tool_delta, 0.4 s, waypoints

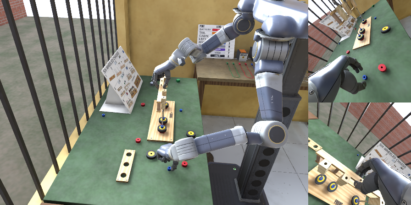R 44 556 1040, -3 100 -1, -100 -3 6, 14, tips 16 31 124, 25 61 126, 5 61 125, -10 43 56, -22 41 51. L 78 738 681, -2 100 5, 41 5 -91, 34, tips 15 -22 124, 24 -71 125, 6 -71 125, -10 -40 66, -21 -39 60. Base. Camera 776, 1 53 85, 100 -1 0

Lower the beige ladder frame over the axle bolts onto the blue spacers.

R500500502500500499486t500522492i498488496m500491496r500499500l501500500 L500500500500500500501t500500500i500500500m500501500r499500500l500500500 B500500500
